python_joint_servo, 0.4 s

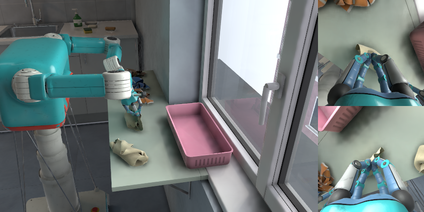R joints 91 41 -88 116 66 -74 -90, 440 -79 93, 35 5 -93, -92 -14 -36, 0, tips 0 -7 124, 9 0 124, 0 6 124, -4 0 122. L joints 78 34 -73 116 -119 95 104, 417 76 92, 34 5 -94, 93 13 34, 0, tips 0 7 124, 6 0 124, 0 -6 124, -8 0 124. Torso joints 386. Base. Camera 335 -1285 768, 15 87 -47, 98 -18 -1
right.servo_j([1.587, 0.709, -1.544, 2.020, 1.159, -1.288, -1.564])
right.gripper.move(0.000)
right.move_thumb(0.000, -0.007, 0.124)
right.move_index(0.009, 0.000, 0.124)
right.move_middle(0.000, 0.006, 0.124)
right.move_ring(-0.004, 0.000, 0.122)
left.servo_j([1.361, 0.595, -1.282, 2.033, -2.078, 1.656, 1.817])
left.gripper.move(0.000)
left.move_thumb(0.000, 0.007, 0.124)
left.move_index(0.006, 0.000, 0.124)
left.move_middle(0.000, -0.006, 0.124)
left.move_ring(-0.008, 0.000, 0.124)
torso.move(0.386)
base.move(0.000, 0.000, 0.000)

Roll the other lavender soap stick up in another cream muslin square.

right.servo_j([1.560, 0.708, -1.591, 2.184, 0.947, -1.350, -1.366])
right.move_thumb(0.000, 0.017, 0.106)
right.move_index(-0.025, 0.000, 0.097)
right.move_middle(0.000, -0.027, 0.096)
right.move_ring(0.024, 0.000, 0.097)
left.servo_j([1.353, 0.545, -1.362, 2.160, -2.230, 1.744, 1.989])
left.move_thumb(0.000, -0.019, 0.106)
left.move_index(-0.025, 0.000, 0.096)
left.move_middle(0.000, 0.028, 0.096)
left.move_ring(0.026, 0.000, 0.097)
